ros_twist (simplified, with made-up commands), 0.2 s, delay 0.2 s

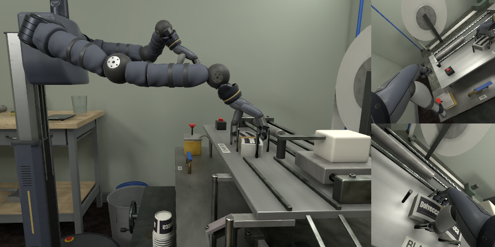R 766 -378 401, 0 0 -100, 100 0 0, 52, tips 16 12 125, 21 79 125, 4 80 125, -12 80 121, -27 78 109. L 594 -64 596, 0 0 -100, -100 0 0, 96, tips 15 12 123, 21 -106 124, 4 -106 125, -13 -107 122, -28 -104 102. Camera 531 -1147 588, 5 98 -18, 100 -5 0

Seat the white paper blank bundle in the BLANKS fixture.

right_twist: {linear: {x: -0.002, y: 0.001, z: 0.011}, angular: {x: 0.00, y: 0.00, z: 0.00}}
right_gripper: {position: 0.054}
right_thumb: {thumb_x: 0.007, thumb_y: -0.088, thumb_z: 0.010}
right_index: {index_x: 0.000, index_y: 0.050, index_z: 0.005}
right_middle: {middle_x: -0.002, middle_y: 0.030, middle_z: 0.004}
right_ring: {ring_x: 0.000, ring_y: 0.015, ring_z: 0.000}
right_little: {little_x: -0.002, little_y: 0.015, little_z: 0.000}
left_twist: {linear: {x: 0.000, y: 0.000, z: 0.000}, angular: {x: 0.00, y: 0.00, z: 0.00}}
left_gripper: {position: 0.096}
left_thumb: {thumb_x: 0.000, thumb_y: 0.000, thumb_z: 0.000}
left_index: {index_x: 0.000, index_y: 0.000, index_z: 0.000}
left_middle: {middle_x: 0.000, middle_y: 0.000, middle_z: 0.000}
left_ring: {ring_x: 0.000, ring_y: 0.000, ring_z: 0.000}
left_little: {little_x: 0.000, little_y: 0.000, little_z: 0.000}
